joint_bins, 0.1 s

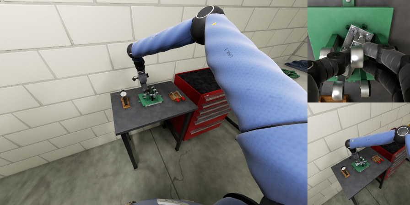R joints 110 6 -124 74 -70 21 143, 920 -4 1007, 8 -13 -99, 97 23 5, 11, tips 0 -18 177, 15 14 177, -15 16 178. Torso joints 717. Camera 141 -10 1540, 75 -7 -66, -9 -100 0

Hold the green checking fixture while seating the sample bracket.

128 128 128 128 128 128 128 25 128 127 128 128 129 128 128 129 128 128
